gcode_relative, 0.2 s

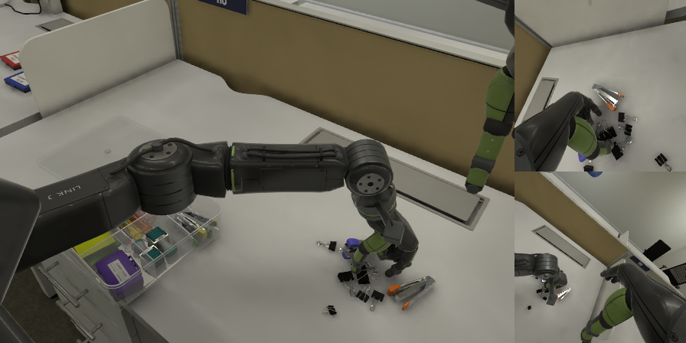R 489 -223 370, 0 0 -100, 100 0 0, 96, tips 15 -12 123, 21 106 124, 4 106 125, -13 107 122, -28 104 102. L 561 -128 23, -21 17 -96, -67 69 27, 33, tips 15 -13 124, 15 -78 125, 6 -44 74, -10 -40 66, -21 -39 60. Camera 79 -247 618, 60 48 -64, 63 -78 1

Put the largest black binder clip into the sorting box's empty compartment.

T2 G91 G1 X-0.2 Y0.3 Z-0.1 A0.0 B0.0 C0.0 S33.3
